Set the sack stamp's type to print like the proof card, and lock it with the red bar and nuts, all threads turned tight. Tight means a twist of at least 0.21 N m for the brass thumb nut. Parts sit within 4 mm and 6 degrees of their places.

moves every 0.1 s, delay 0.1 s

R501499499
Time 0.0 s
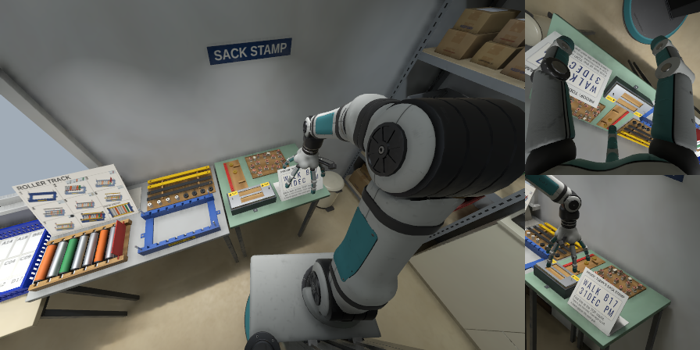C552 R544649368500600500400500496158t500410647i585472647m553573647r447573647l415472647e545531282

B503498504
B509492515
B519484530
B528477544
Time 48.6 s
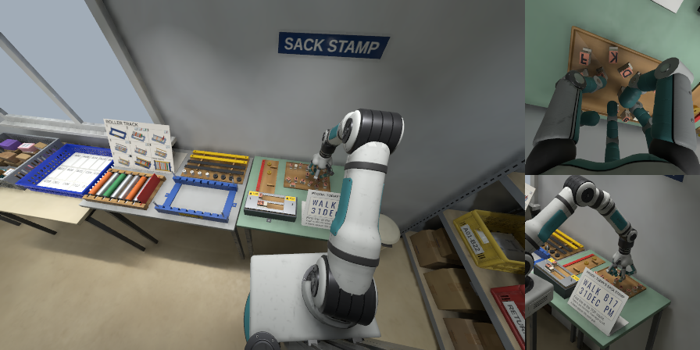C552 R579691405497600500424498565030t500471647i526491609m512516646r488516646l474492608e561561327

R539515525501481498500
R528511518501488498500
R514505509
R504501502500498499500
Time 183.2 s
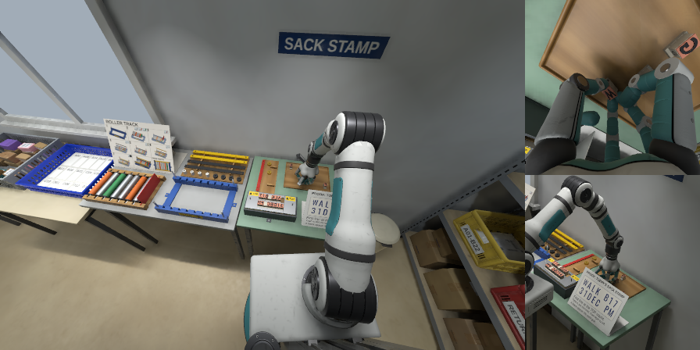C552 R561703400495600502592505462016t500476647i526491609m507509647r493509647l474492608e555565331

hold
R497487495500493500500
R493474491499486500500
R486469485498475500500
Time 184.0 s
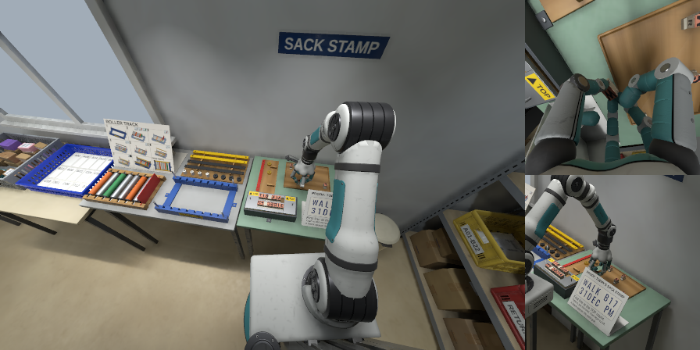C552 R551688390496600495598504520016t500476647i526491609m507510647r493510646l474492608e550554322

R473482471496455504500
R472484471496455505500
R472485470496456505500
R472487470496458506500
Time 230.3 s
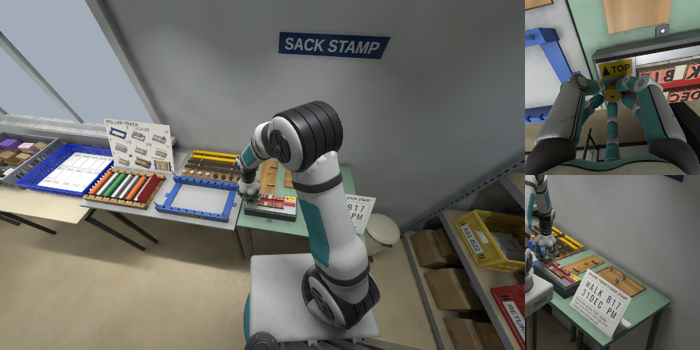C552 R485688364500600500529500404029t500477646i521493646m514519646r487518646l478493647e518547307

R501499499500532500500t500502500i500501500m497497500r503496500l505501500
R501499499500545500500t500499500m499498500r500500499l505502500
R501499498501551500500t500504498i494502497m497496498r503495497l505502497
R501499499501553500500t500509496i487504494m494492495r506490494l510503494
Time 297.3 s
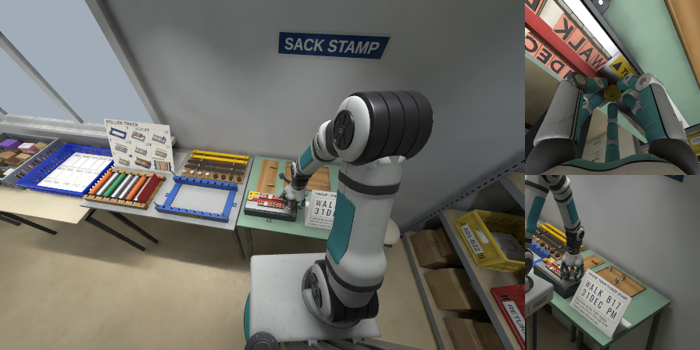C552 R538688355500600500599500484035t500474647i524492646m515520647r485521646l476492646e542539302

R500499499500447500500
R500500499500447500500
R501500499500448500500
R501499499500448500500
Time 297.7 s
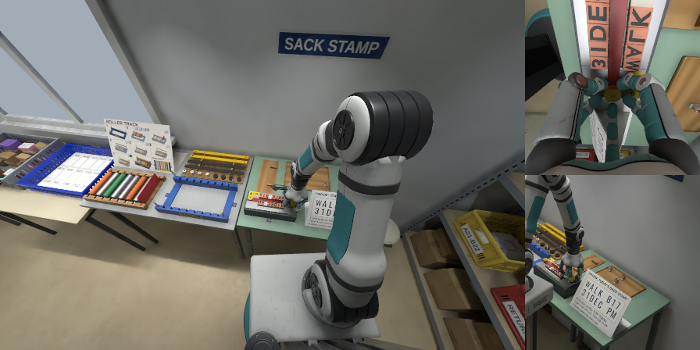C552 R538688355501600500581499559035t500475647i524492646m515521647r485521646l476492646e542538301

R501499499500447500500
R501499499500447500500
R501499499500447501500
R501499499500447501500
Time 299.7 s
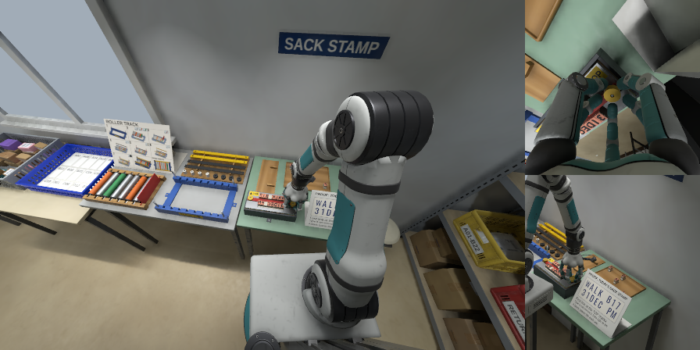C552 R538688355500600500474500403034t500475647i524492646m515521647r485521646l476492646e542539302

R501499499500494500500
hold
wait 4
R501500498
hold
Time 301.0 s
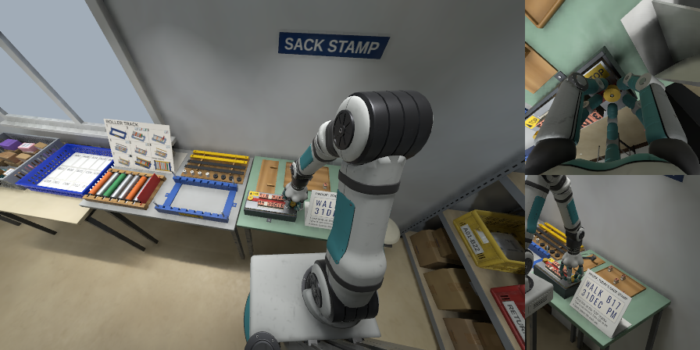C552 R538688355500600499483499401033t500476647i524492646m514520647r485520646l477492646e542539302

R501500499500517500500t500505500i496501500m497497500r503497500l505502500
R501499499500532500500t500505500i496501500m497496500r503497500l505501500
R501499499501546500500t500499500i496501500m499500500r503497500l500499500
R501499499501552500500t500499499i501500500m499500499r502496500
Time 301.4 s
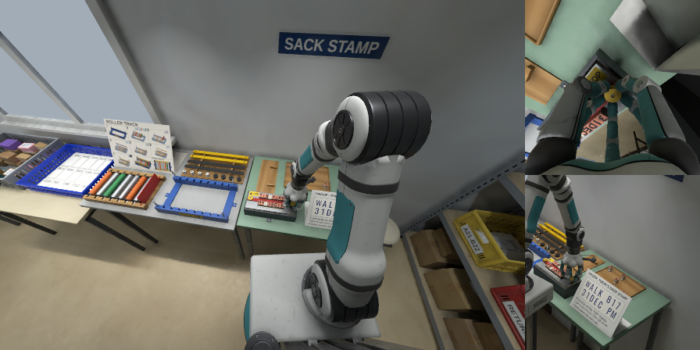C552 R538688355500600499457499410024t500481647i520493647m513516647r488517646l481495647e542539302

R501500499500553500500t500505498i496501498m496496497r501497498l506501497
R501500499500554501500t500511496i490504495m492490494r505492495l513504494
R501499499500554500500t500515493i483506490m488485490r508487491l519506490
R501499499500548500500t500515492i482506489m487483489r509486490l519506489
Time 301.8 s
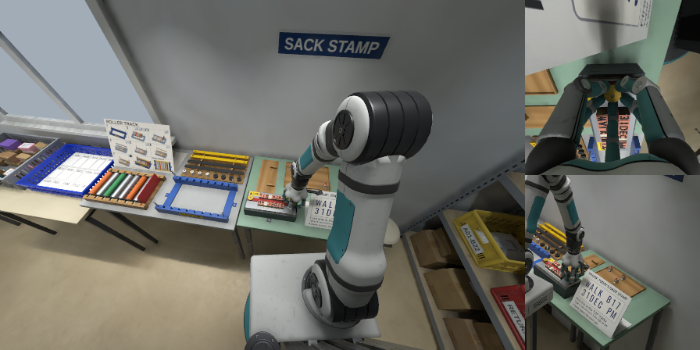C552 R538688355500600500406500466022t500481647i518494646m512516647r489516646l482494647e542539302

R500499499500541500500i483505490r509485490
R500499499500537500500l518506490
R500499499500535500500m485485489r506484491l518503491
R500499499500535500500i486509491m484487489r504483491l518500491
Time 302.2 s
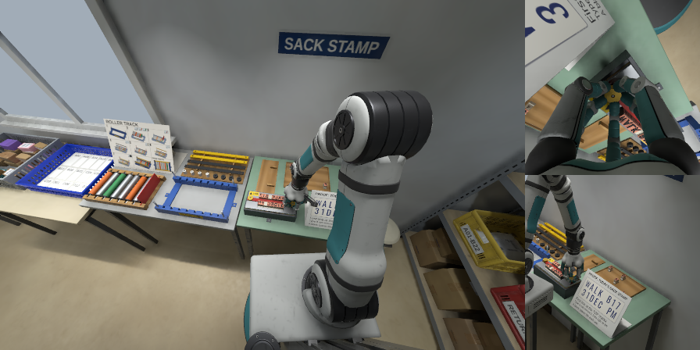C552 R538688355500600500404500529022t500482647i516492646m514513647r493517646l482498646e542539302

R501498499501536500500i488512491m483489490r502482491l520497490
R501498500501536500500i489515492m482492490r500480491l521494490
R501498500500535501500i491517492m480494490r497478491l521490490
R501499499500488500500i493520492m479496491r494477491l522486490
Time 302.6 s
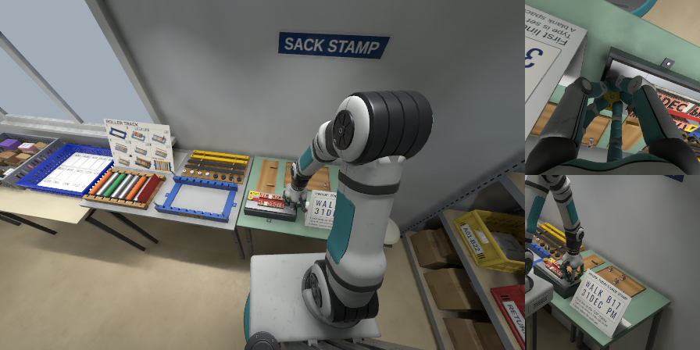C552 R538688355500600500431500573021t500482647i513487645m516509646r497519645l482503646e542539302

Ri493522492m477497491r495477490l521484491
Rt501514492m476496490r499479490
Rr505482490l522489489
hold
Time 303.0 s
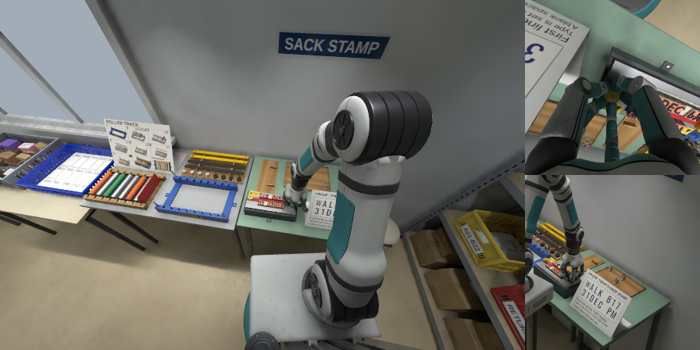C552 R538688355501600500423500564020t500482647i514489645m515511646r488514646l482500646e542539302

R501499499t500508496i495511496m488496495r504490495l513495495
Rt500501500i499501500m499499500r500499500l501500500
R501498500499498501500t500499500i501500500m501500500r499500500l499500500
R501498500499493501500m500501500
R500498500500488500500t500499499i501501499r499500499
R500498499500484500500i501501499m499501499l499499499
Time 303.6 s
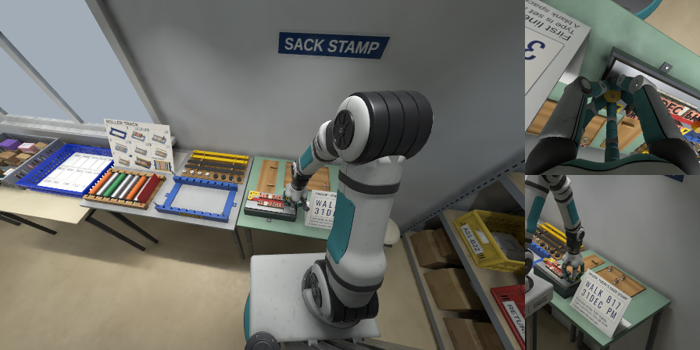C552 R538688355500600500420500560024t500480647i515488646m516512647r487516646l480500647e542539302

R501499499500481500500t500496500i504499500m502504499r498504500l496498500
R501499499500477500500t500494500i507501501m501506500r498505501l495495500
R501499499500479500500t500496500i506503502m500506501l497494501
R501499499500488500500m498504501r500502500
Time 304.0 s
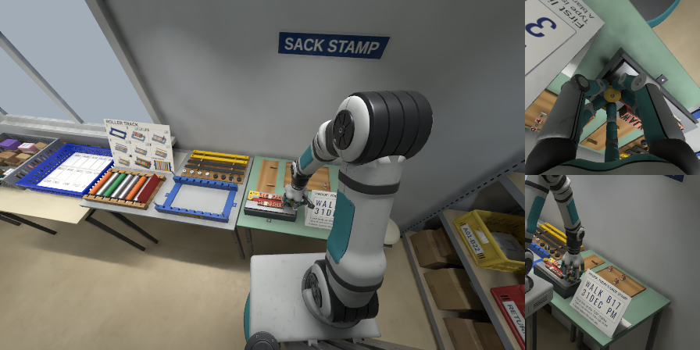C552 R538688355500600500408500540029t500478647i518488645m517514646r485517646l477498646e542539302

Ri502502500l500498500
Ri501502500m499501500r501500500
Ri501501500
Rt500503500i497502500m497497500r502498500l504500500
R501500498t500505500i496502500m496496500r503497500l505501500
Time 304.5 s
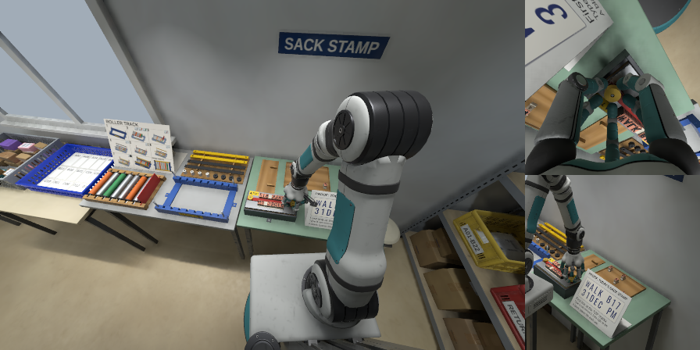C552 R538688355500600500403500525034t500475647i523492646m515520647r485520646l476493647e542539302

Rt500505500i495502500m496496500r503496500l505501500
Rt500505500i495502500m496495500r503496500l505501500
Rt500505500i495501500m499499500r501498500l505501500
Rt500500499i495502500m500499499r499500500l501500500
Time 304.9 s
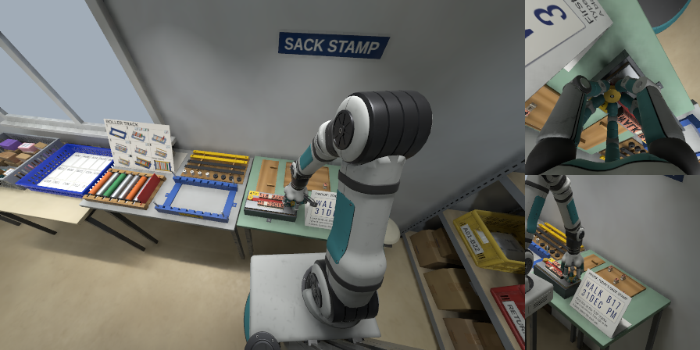C552 R538688355500600500403500525025t500480647i519494647m512516648r488517647l480494647e542539302

Rt500506497i493502496m494492495r505493496l508503495
Rt500512494i485505491m489484490r510486491l517505490
Rt500517491i479507485m485479485r515480486l524507485
hold
Rr513481487
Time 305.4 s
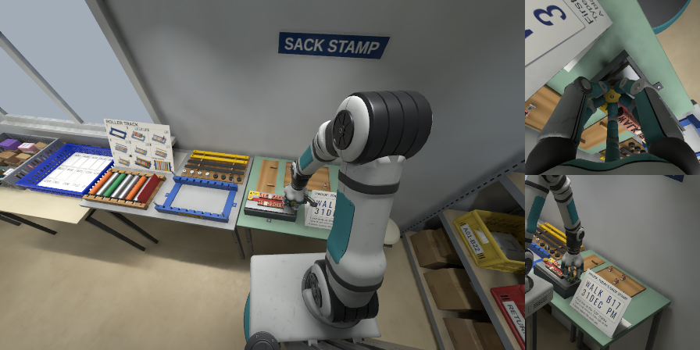C552 R538688355500600499403500525022t500482647i516495646m510515647r489516646l482494647e542539302

R501499499l523508486
Ri481507487m487480486
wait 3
R501499499500502501500
R501499499500505501500
R501499499500510500500
R501499499500515500500i481508487r511480487
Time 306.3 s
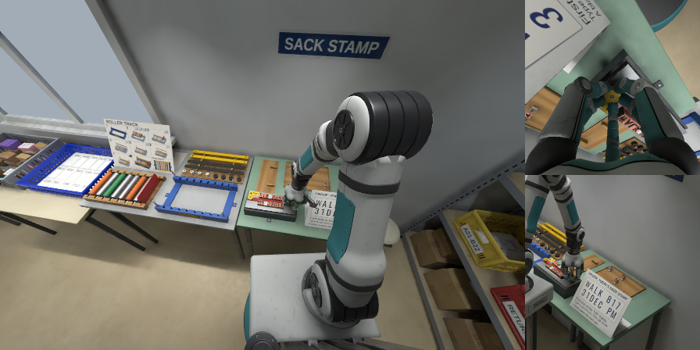C552 R538688355500600500405500531021t500482646i516494646m511514647r490517646l482495647e542539302

R501499499500518500500
R501499498500519500500i481511487m484482486r509479487l523504486
R501499498500519500500
R501499499500519500500i482514486m481485486r506477487l524500486
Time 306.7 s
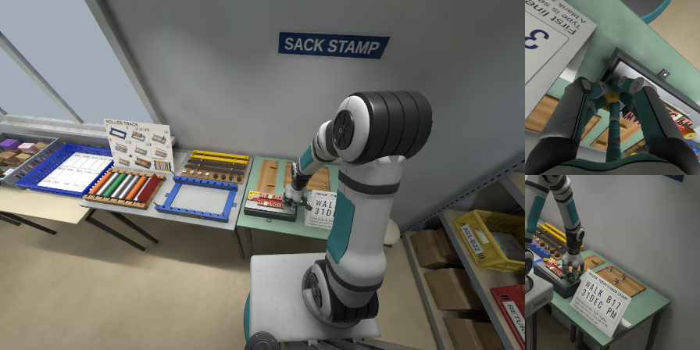C552 R538688355500600500416500554021t500482646i515491646m513512646r492518646l482498646e542539302

R501499499500515500500i482516486r505476487l524498486
R501499499500508500500i483518486m479487486l525496486
Ri484519486m478488486l525494486
Ri484520486m477488486r505476486l525493486
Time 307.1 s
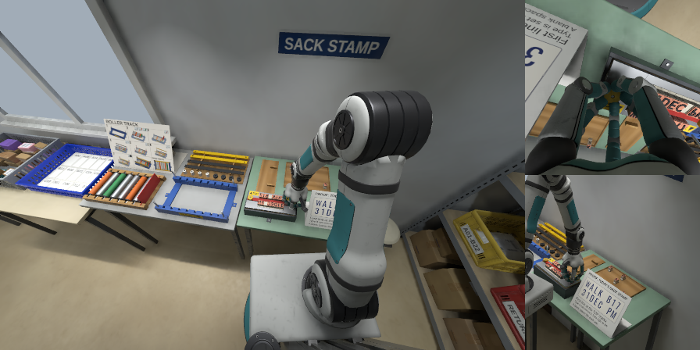C552 R538688355500600500426500567020t500483646i515490646m514511646r491517646l482499646e542539302

Ri484521486m476489486l525492486
Rt500508495i491512493m487492493r505488493l515497493
Rt500501500i499501500m499499500r501499500l501500500
Rt500499500i501500500m500501500r500501500l499500500
hold
Rt500499499m499501499r499500499l500499499
Ri501501500m500501500r499500500l500498500
Rt500496500i505500500m502504500r497503500l496497500
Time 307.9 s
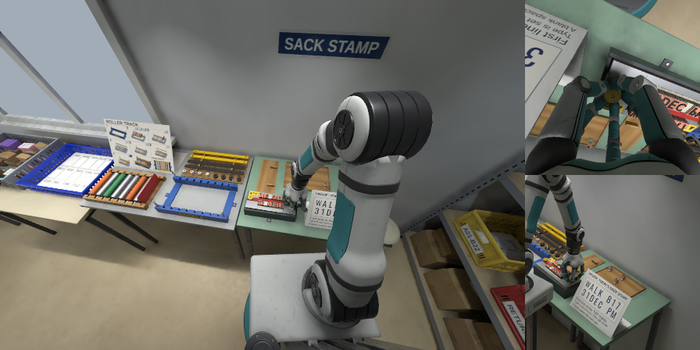C552 R538688355500600499426500568025t500480646i516488646m516512647r490519646l479500646e542539302

Rt500495500i507502500m501508499r495503500l495494500
Ri507503500m499507500r496502500l497494500
Ri504503500m498504500r498500500
hold
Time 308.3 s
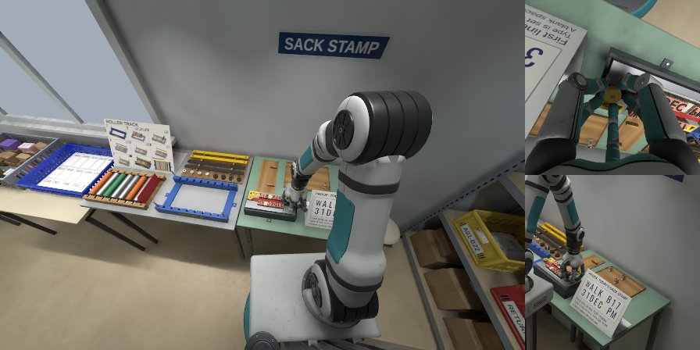C552 R538688355500600499426500568034t500476646i522490646m517519646r486521646l476495646e542539302

hold
R501482496t500496500i504499500m502504500r497502500l497498500
R501463492t500493500i507498500m504506500r495505500l494497500
R502447484
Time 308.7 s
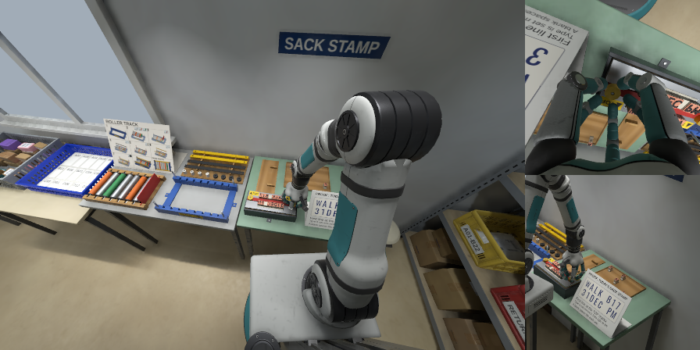C552 R538685354500600499426500568036t500474646i524492646m516520646r485521646l475493646e543537299

R503441476t500496501i504499501
R503445474
R502454476m500501500
R502473485
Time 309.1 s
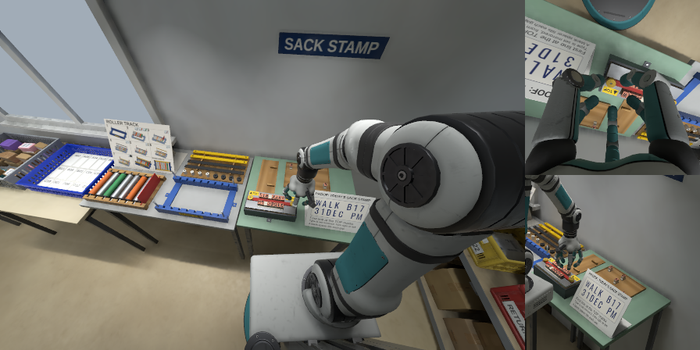C552 R538662347500600500426500568048t500468647i531490647m519526646r481526646l470490646e545529273

R501490495
R501499500
hold
hold
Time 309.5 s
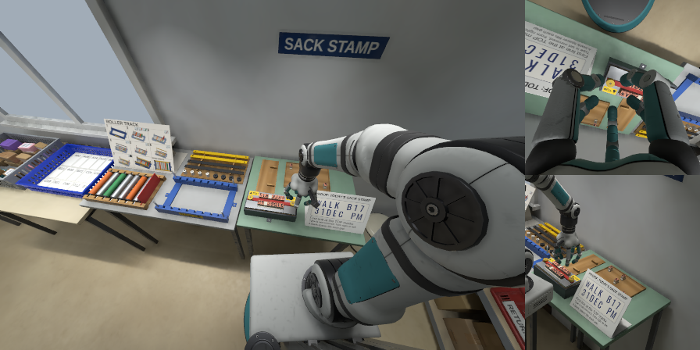C552 R539655343500600500426500568049t500468647i531490647m519526646r481526646l470490646e546528264

hold
hold
hold
hold
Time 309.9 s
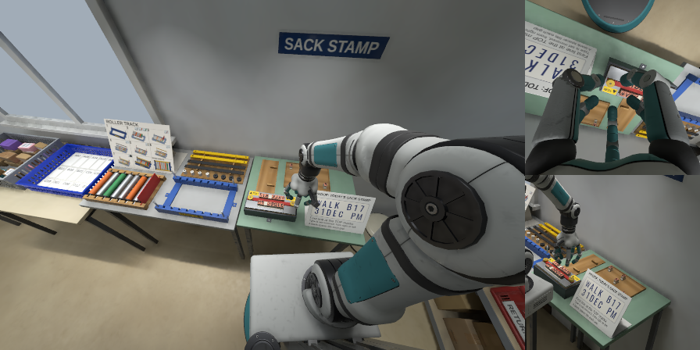C552 R539655343500600500426500568049t500468647i531490647m519526646r481526646l470490646e546528264

hold
hold
hold
hold
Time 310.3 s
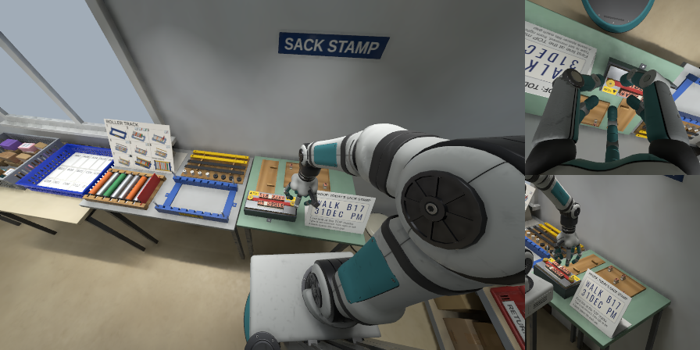C552 R539655343500600500426500568049t500468647i531490647m519526646r481526646l470490646e546528264

done
